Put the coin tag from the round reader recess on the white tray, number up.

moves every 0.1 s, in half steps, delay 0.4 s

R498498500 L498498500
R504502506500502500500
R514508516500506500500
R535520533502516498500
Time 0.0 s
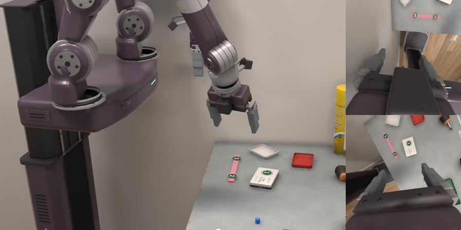C522 R533641577519591536586502449094e485529560 L516625652501600500466500406094e479509653

R555534553502526496500
R568546564502532496500
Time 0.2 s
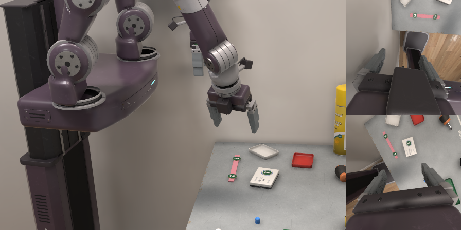C522 R533641578519591536586502449094e485529560 L516625652500600500466500406094e479509653

R570554566502534496500
R566562562504534496500
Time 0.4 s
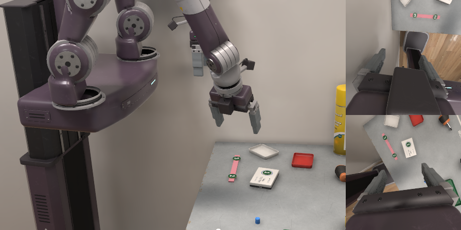C522 R535642580520591536584503446094e486530561 L516625652501600500467500406094e479509653

R559572554504534496500
R549582543502534494500
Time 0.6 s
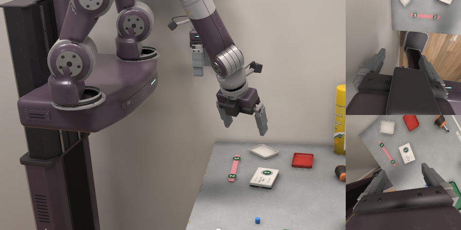C522 R542646586524591534578502438094e490534564 L516625652501600500467500406094e479509653

R537592531502534494500
R523588519502528494500
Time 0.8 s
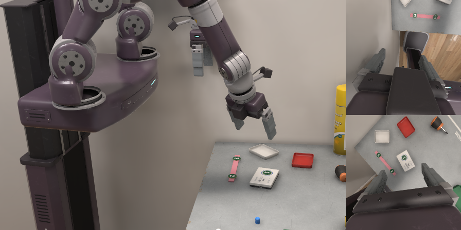C522 R550653593529590531570502429094e495540570 L516625652501600500467500406094e479509653

R510572508502522496500
R502546500502514496500
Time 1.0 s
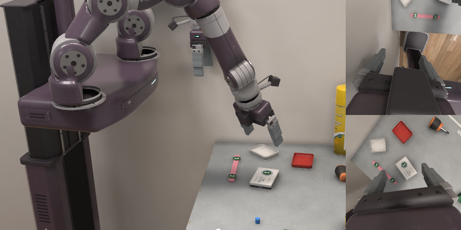C522 R556661598533590529561503421094e499548574 L516625652501600500467500406094e479509653

R498524498
R500508498
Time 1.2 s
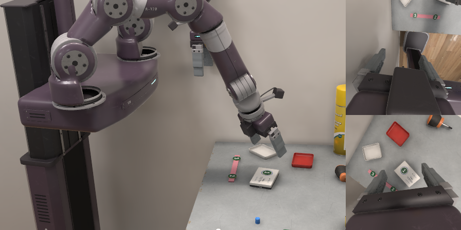C522 R559671601537589525552503415094e501558578 L516625652500600500467500406094e479509653

hold
hold
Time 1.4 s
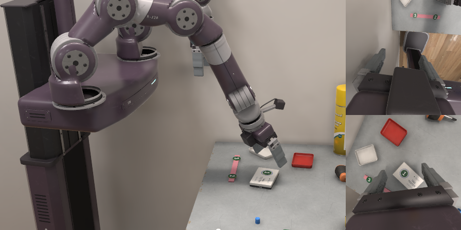C522 R560678602539589523546503411094e501567580 L516625652500600500467500406094e479509653

hold
hold
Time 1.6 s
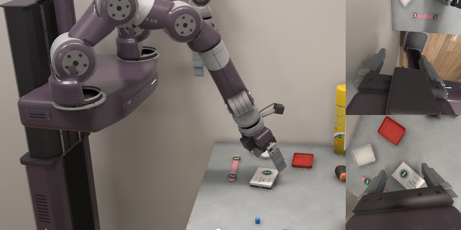C522 R560680602540589523545503411094e500570580 L516625652500600500467500406094e479509653

hold
R496498498
R496496498
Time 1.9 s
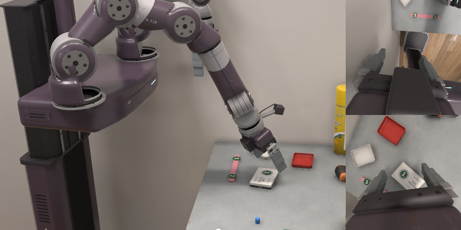C522 R560680602541588523545502411094e499571580 L516625652500600500467500406094e479509653

R496496498
hold
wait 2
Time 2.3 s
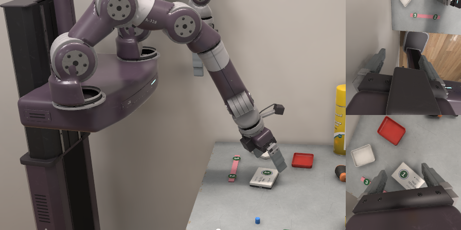C522 R560680601541588523545502411094e499571580 L516625652500600500467500406094e479509653

hold
hold
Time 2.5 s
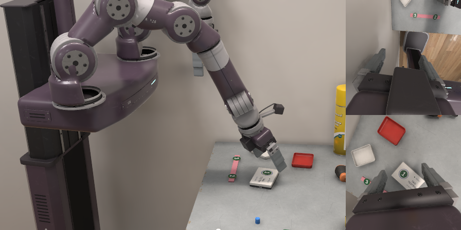C522 R560680601541588523545502411094e499571580 L516625652500600500467500406094e479509653

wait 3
R498504500500500500460
R496512502500500500460
R496520502502500500460
R498522500502500500480
R498516500
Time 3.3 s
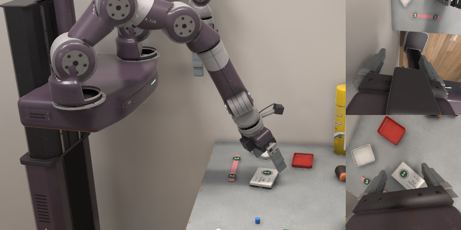C522 R560680601541588523545502411094e499571580 L516625652500600500467500406094e479509653

R498508500
R498506500
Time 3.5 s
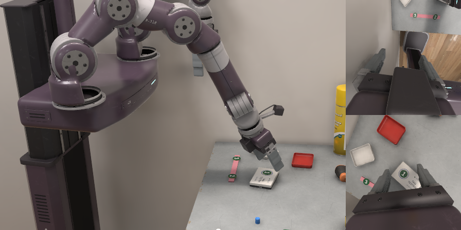C522 R560681602541588523545502411056e499572580 L516625652500600500467500406094e479509653

R496508498
R498508498
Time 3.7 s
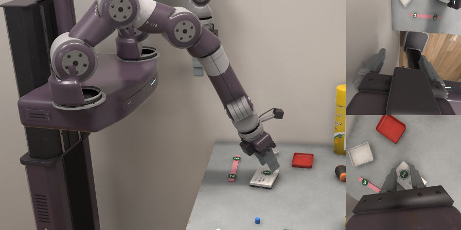C522 R560684602540588524545503411036e499575580 L516625652500600500467500406094e479509653

R498506498
R498504500
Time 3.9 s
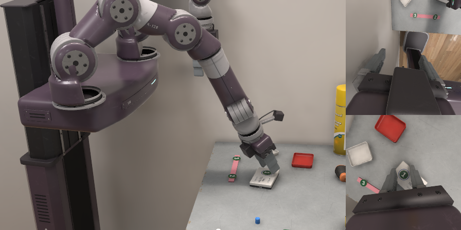C522 R560685602541588524545503411036e499576580 L516625652500600500467500406094e479509653

R498504500
hold
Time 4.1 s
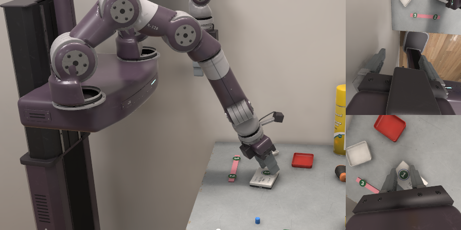C522 R560686602540588524545503411036e499577580 L516625652500600500467500406094e479509653

hold
hold
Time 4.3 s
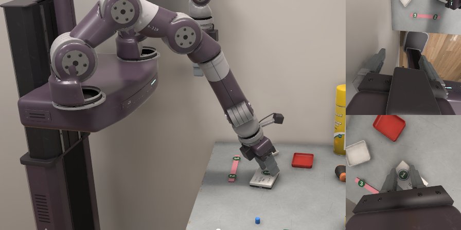C522 R560687602541588524545503411036e499578580 L516625652500600500467500406094e479509653

R498504500500500500496
hold
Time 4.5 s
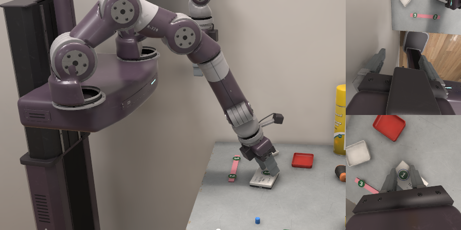C522 R560687602541588524545503411036e499578580 L516625652500600500467500406094e479509653

R496504500502500502496
R496504500502500502496
hold
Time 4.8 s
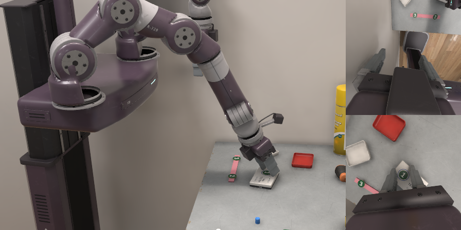C522 R560687602541588523545503411036e499578580 L516625652500600500467500406094e479509653

R496504500500500500496
hold
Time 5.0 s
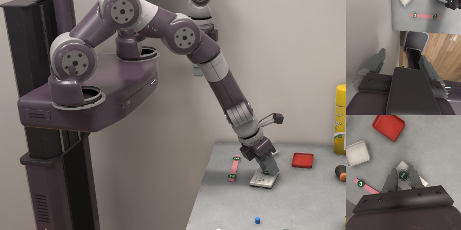C522 R560687602541588523545502411032e499578580 L516625652500600500467500406094e479509653

R496504500500500500496
hold
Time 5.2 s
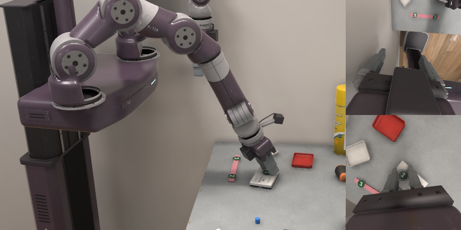C522 R560687602541588523545503411029e500578580 L516625652500600500467500406094e479509653

R498504500500500502496
hold
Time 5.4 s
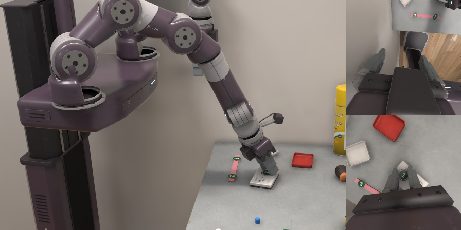C522 R560687602541588523545503411027e499578580 L516625652500600500467500406094e479509653

R496504498502500500496
R496500498502500500505
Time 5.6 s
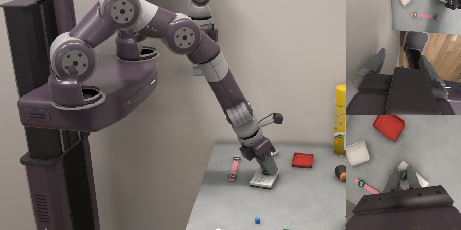C522 R560687602541588523545503411025e499578580 L516625652500600500467500406094e479509653

R496494498
R498486500
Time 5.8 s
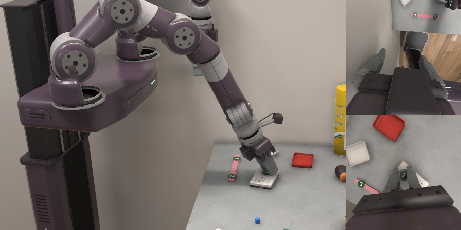C522 R560687602541588523545503411024e499578580 L516625652500600500467500406094e479509653

R500478504
R499470520500498500500
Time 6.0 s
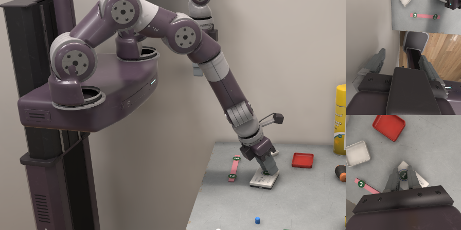C522 R560687602541588523545503411024e499578580 L516625652500600500467500406094e479509653

R499464542500494498500
R504464566500488498500
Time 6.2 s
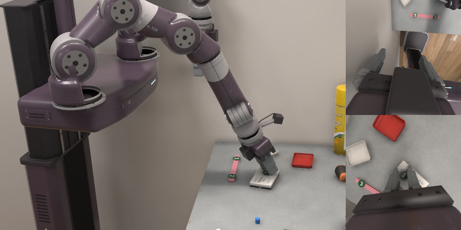C522 R560687602541588524545503411024e499578580 L516625652500600500467500406094e479509653

R504472582500486498500
R504484592498484498500
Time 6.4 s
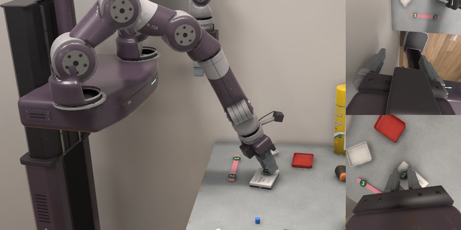C522 R560685602541588524545503411024e499576580 L516625652500600500467500406094e479509653

R504492594500484496500
R504502592500484496500
